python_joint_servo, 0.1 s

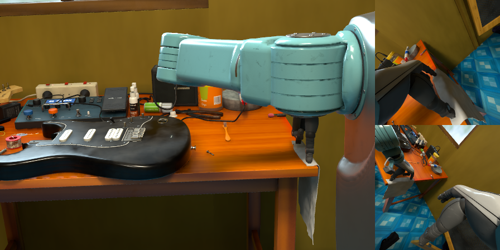R joints 111 46 -73 125 72 -82 54, 520 -120 200, 0 0 -100, 91 42 0, 96, tips 15 -12 123, 21 106 124, 4 106 125. L joints 103 37 -103 112 42 -72 87, 584 127 13, 0 1 -100, -100 0 0, 67, tips 15 9 124, 16 -103 124, 7 -43 74. Torso joints 127. Camera -482 396 453, 94 0 -33, -1 -100 -4
right.servo_j([1.931, 0.802, -1.277, 2.179, 1.258, -1.436, 0.938])
right.gripper.move(0.096)
right.move_thumb(0.015, -0.012, 0.123)
right.move_index(0.021, 0.106, 0.124)
right.move_middle(0.004, 0.106, 0.125)
left.servo_j([1.805, 0.638, -1.793, 1.949, 0.738, -1.254, 1.518])
left.gripper.move(0.067)
left.move_thumb(0.015, 0.009, 0.124)
left.move_index(0.016, -0.103, 0.124)
left.move_middle(0.007, -0.043, 0.074)
torso.move(0.127)

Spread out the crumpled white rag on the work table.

left.servo_j([1.798, 0.639, -1.795, 1.966, 0.726, -1.263, 1.531])
left.move_thumb(0.016, 0.008, 0.124)
left.move_index(0.015, -0.103, 0.124)
